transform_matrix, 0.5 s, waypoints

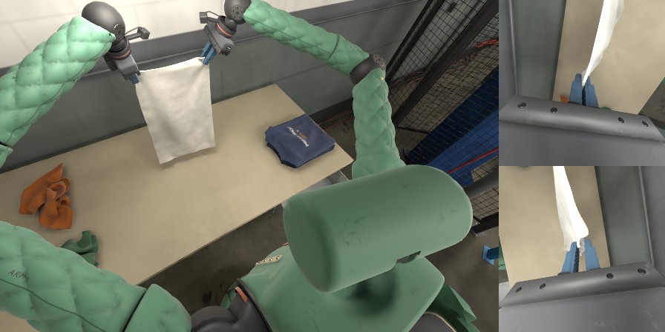R 846 -148 1345, 28 47 -84, 95 0 31, 13. L 844 111 1345, 30 -13 -94, -95 0 -31, 3. Base. Camera 113 201 1828, 43 -38 -82, -56 -83 9
right matrix: -0.145 0.950 0.278 0.846 0.881 -0.004 0.474 -0.148 0.451 0.313 -0.836 1.345; gripper: 0.013
left matrix: -0.042 -0.952 0.304 0.844 -0.991 0.001 -0.133 0.111 0.126 -0.307 -0.943 1.345; gripper: 0.003
base: 0.000 0.000 0.000

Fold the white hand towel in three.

right matrix: -0.145 0.950 0.278 0.845 0.881 -0.004 0.474 -0.145 0.451 0.314 -0.836 1.345; gripper: 0.006
left matrix: -0.045 -0.951 0.306 0.844 -0.990 0.002 -0.138 0.113 0.131 -0.310 -0.942 1.345; gripper: 0.000
